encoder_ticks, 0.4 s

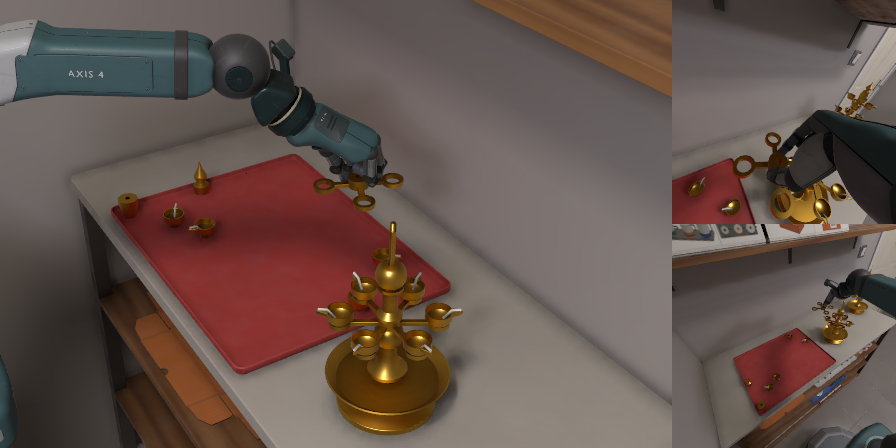R joints 26 8 87 41 39, 604 -231 281, 37 24 -90, 55 -83 0, 11, tips 15 28 124, 15 63 125, 7 45 63. Torso joints 491. Base. Camera -29 -1129 930, 46 70 -55, 83 -55 0
2346,2136,3041,2514,2494,11,15,28,124,15,63,125,7,45,63,491,0,0,2048

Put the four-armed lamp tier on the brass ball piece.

2439,2171,2916,2604,2491,0,16,43,120,17,49,121,7,45,63,491,0,0,2048
